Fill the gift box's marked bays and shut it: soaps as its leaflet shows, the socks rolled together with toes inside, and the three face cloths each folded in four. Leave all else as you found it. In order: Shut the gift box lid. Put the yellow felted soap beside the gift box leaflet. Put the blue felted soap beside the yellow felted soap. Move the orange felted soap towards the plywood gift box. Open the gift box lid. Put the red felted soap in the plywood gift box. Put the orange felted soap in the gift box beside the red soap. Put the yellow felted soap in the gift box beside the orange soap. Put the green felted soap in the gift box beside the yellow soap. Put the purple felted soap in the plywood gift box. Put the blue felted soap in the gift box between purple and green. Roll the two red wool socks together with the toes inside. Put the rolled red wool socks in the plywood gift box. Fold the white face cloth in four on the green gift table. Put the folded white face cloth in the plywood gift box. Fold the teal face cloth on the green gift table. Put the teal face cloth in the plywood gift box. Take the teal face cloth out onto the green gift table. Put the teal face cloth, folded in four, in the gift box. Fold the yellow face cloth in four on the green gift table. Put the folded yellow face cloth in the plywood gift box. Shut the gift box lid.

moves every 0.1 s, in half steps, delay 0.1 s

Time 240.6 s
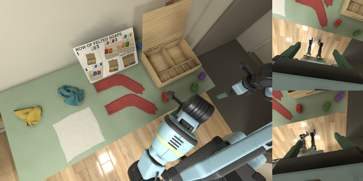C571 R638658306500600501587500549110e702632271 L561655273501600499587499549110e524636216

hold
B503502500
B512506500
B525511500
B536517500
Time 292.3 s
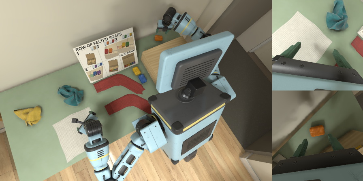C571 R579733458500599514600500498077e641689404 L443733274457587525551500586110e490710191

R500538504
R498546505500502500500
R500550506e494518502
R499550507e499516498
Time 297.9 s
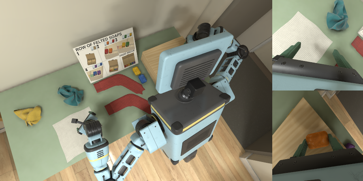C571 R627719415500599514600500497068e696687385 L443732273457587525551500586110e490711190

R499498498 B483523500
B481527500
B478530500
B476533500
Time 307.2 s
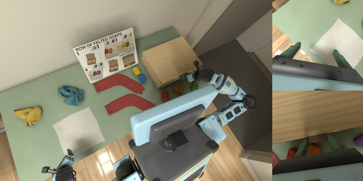C571 R618728360479590539589500546060e695695302 L418733217457587525551500586110e465711134

R494432511510498504500
R491432515510498504500
R491434519511498506500
R490434522511498506500
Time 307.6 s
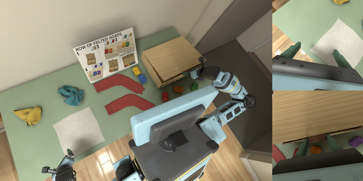C571 R617714362476586544589500546060e694694305 L418733217457587525551500586110e465711134

R488434523510500504500
R485436526510500504500
R484438529511498506500e480484526
R483440531511498506500e480482524
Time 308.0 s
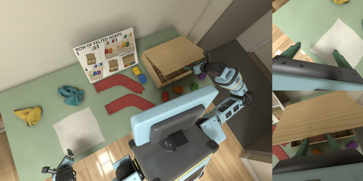C571 R614699366473582550589500546060e690692311 L418733217457587525551500586110e465711134

R482440534511498506500e478482525
R481444536510498504500e476482525
R478446540510498504500
R478448540511498506500
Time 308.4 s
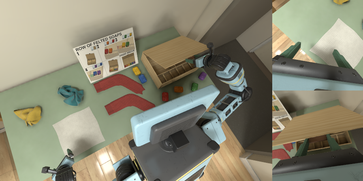C571 R611687372470578556589501546060e685688317 L418733217457587525551500586110e465710134

R477450542511500506500
R476452545511500506500
R474456548510500504497
R473458548509500505500
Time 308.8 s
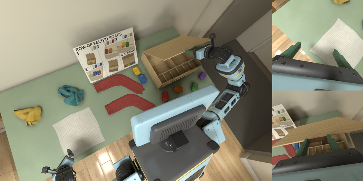C571 R607675381467572561588500547060e679684323 L418733217457587525551500586110e465710134

R472462551511500506500e468482522
R470464554511500506500e469480519
R470466554510500504500e467482520
R469470556510500504500e464484522
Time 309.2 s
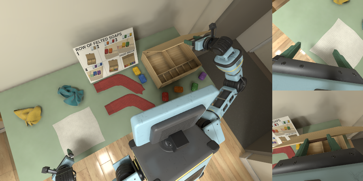C571 R600665392464565567588500547060e671679329 L418733217457587525551500586110e465711134

R469472556509500505500e465486519
R469476556510500504500
R468478559511500506500
R468482559511500506500
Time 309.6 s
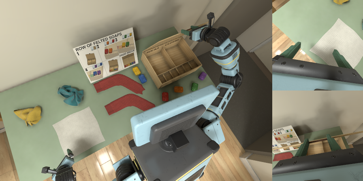C571 R594657405462559571588500547060e663676333 L418733217457587525551500586110e465710134

R468486559510502504500
R467488560510500504500
R467492561510500504500
R467494561510502504500e460492513
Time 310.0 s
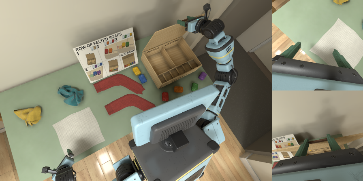C571 R587653417459552575588500547060e654674338 L418733217457587525551500586110e465710134

R467498561510502504500
R469500561510502504500
R469504561509502505500
R469508561510502504500
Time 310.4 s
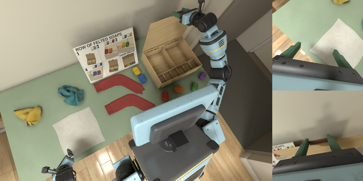C571 R581652429457545578588500548060e645673341 L418733217457587525551500586110e465711134

R469510561510502504500
R470512558508502503500
R476512545507502501500
R485510530507502501500
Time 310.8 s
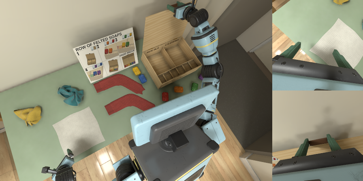C571 R574652442456538581588501547060e632673344 L418733217457587525551500586110e465711134

R494506516
hold
hold
R501504502500500500516
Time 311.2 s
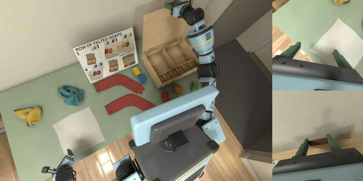C571 R571654448456535583588501547060e628674344 L418733217457587525551500586110e465711134

hold
hold
hold
hold
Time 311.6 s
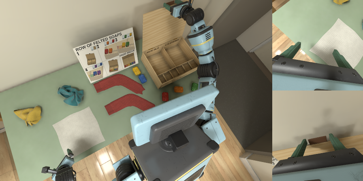C571 R571654448456535583588501547076e628674344 L418733217457587525551500586110e465711134

hold
R511488480
R523478458499500498500e555494492
R538478436495502498500
R543488421490502498500
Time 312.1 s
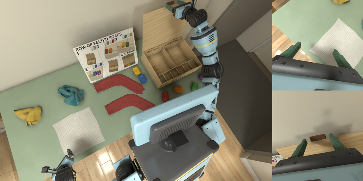C571 R574651442456536583588500547076e634673344 L418733217457587525551500586110e465711134

R540508414481504495500
R534528410472506495500
R527542409469506493500e546500485
R521550411469506493500e539500486
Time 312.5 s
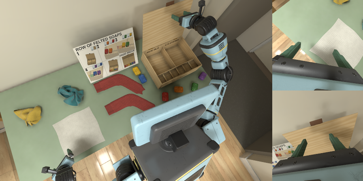C571 R582654422461549578590505543076e649674340 L418733217457587525551500586110e465711134

R516556413469506493500e532508489
R512562415471504493500e530510489
R510564416471504493500e529506488
R507564414471506493500e524508490
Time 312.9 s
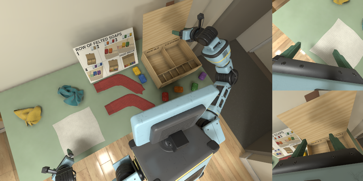C571 R585667403466566567592509537076e657676337 L418733217457587526551500586110e465711134

R506564415471506493500
R504564416472504495500
R506564415472504495500
R507562413471506493500
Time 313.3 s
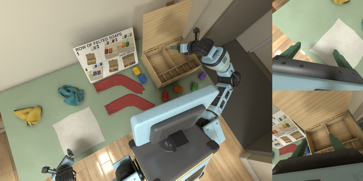C571 R587681384472580553594512531076e663678334 L418733217457587525551500586110e465711134

R506558411470508491500
R503556410470512491500
R502552408472514490500e498500501
R502550408474512489500e498498501
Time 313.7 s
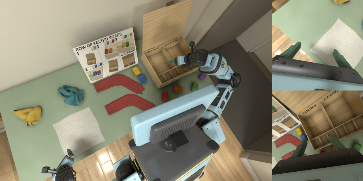C571 R588692367479590539597512523076e665681334 L418733217457587525551500586110e465711134

R500548407474512489500e493496503
R498550408472512490500
R497554410472514490500
R498560412471514488500
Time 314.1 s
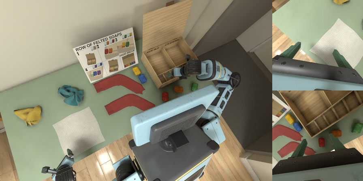C571 R587704345490597521599508509076e664681334 L418733217457587525551500586110e465711134

R498564423471514488500
R499572431471514488500
R500580448482508493500
R502584462
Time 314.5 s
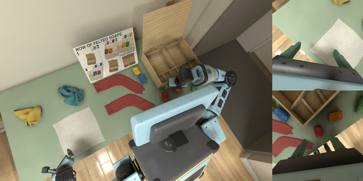C571 R587720329500600501600500498076e661684336 L418733217457587525551500586110e465711134

R501570476e510520498
R501548487
R500524496
hold
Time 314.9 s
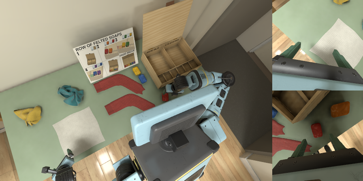C571 R587733324500600500600500498076e662689336 L418733217457587525551500586110e465711134

hold
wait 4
R501500502
hold
hold
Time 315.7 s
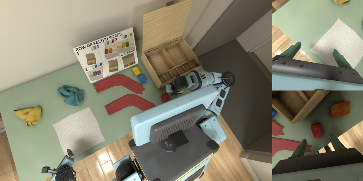C571 R587734324500600500600500498076e662689336 L418733217457587525551500586110e465711134

hold
R500514500
R500532500
R497548499
R497558499
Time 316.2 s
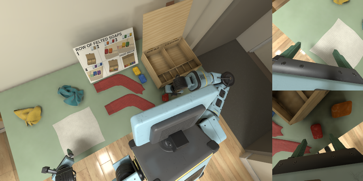C571 R587737324500600500600500498076e663691336 L418733217457587525551500586110e465711134

R497560499500502500500
R500558500
R500546500
R500532500
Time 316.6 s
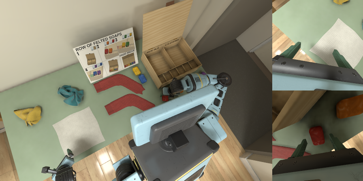C571 R586748324500600500600500497076e662697337 L418733217457587525551500586110e465711134

R499516498
R500504500
hold
hold
R500500500500500500496
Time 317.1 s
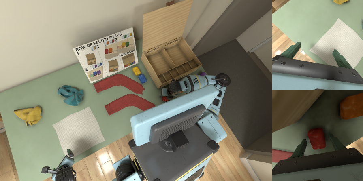C571 R586754324500600500600500497076e662699337 L418733217457587525551500586110e465711134

hold
R500500500500500500496
hold
R500500500500500500496
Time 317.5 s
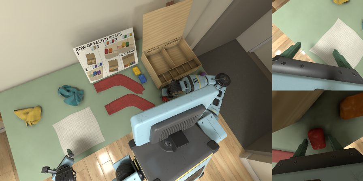C571 R586754324500600500600500497068e662699337 L418733217457587525551500586110e465711134

hold
R500500500500500500496
hold
R500500500500500500496
